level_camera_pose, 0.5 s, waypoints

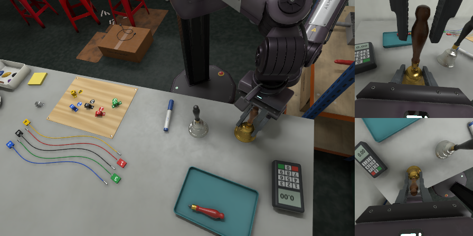R 149 473 256, 0 100 0, -73 0 68, 31. L 145 574 252, -63 45 -64, -71 0 70, 46. Camera 618, -13 87 47, 99 15 0
R537618314500600500427500568031 L536643313437545436429500570046

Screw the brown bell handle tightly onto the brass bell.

R537618314500600500450500587017 L537644313438545436428500570043
